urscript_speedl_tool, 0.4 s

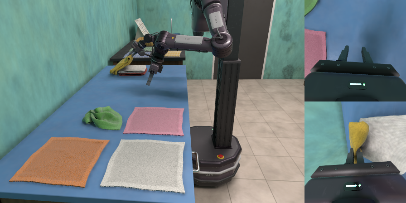R -197 394 1772, -76 65 2, 65 76 -2, 8. L -36 423 1232, -37 93 4, 11 0 99, 40. Base. Camera 1285, -2 41 91, 100 4 0

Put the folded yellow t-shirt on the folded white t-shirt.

speedl(in_tool([-0.003, 0.064, -0.030, 0.12, 0.01, 0.00]), a=5) # right
rq_move(236) # right
speedl(in_tool([0.000, 0.000, 0.000, 0.00, 0.00, 0.00]), a=5) # left
rq_move(162) # left
set_base([0.000, 0.000, 0.000])
